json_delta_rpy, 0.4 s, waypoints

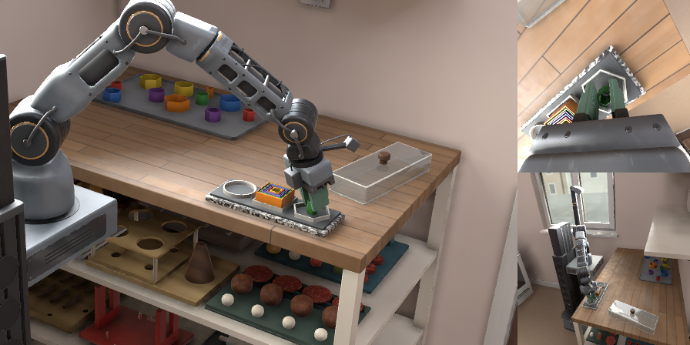R 350 -476 51, 28 -16 -95, -49 -87 1, 20. Base. Camera -1087 -1094 827, 80 42 -42, 49 -87 7

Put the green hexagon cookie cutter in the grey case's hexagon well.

{"arm": {"position": {"x": -0.4, "y": 0.4, "z": -1.2}, "grip": 0.37}, "base": {"forward": 0.1, "left": 0.0, "turn_left": 0.0}}
